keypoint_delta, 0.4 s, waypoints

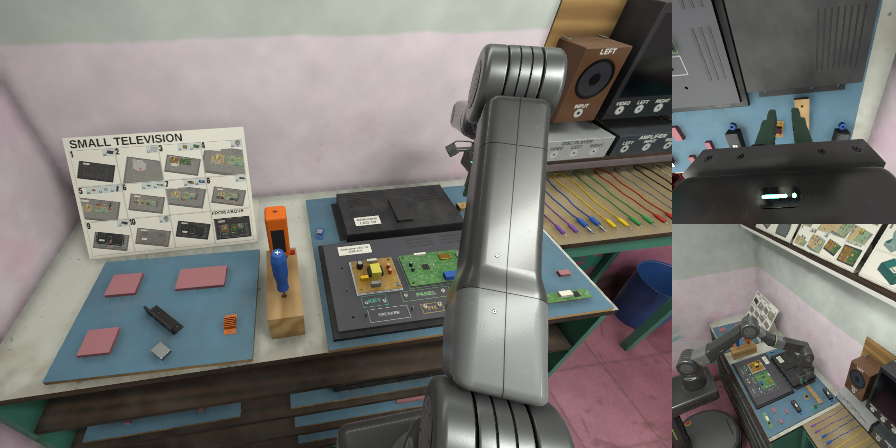R 375 552 754, 0 100 -1, -15 1 99, 21. Base. Camera 637, 0 66 75, 100 0 0

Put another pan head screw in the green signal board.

R532516537500501502500501502 B500500500
